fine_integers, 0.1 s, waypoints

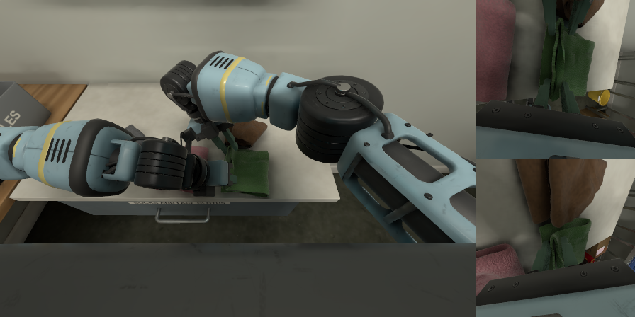R 502 24 824, -21 -46 -86, 11 -89 45, 22. L 399 27 825, 28 -45 -85, -14 -89 43, 22. Base. Head 0 58. Camera 198 0 1249, 53 0 -85, 0 -100 0
50214,2412,82430,26458,752,-3199,2237,39877,2679,82455,26464,-983,4282,2158,0,0,0,-17,10113

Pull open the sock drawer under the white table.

50246,2662,82858,26389,749,-3303,2237,39708,2888,82840,26434,-935,4243,2458,0,-37,-1,-16,9971
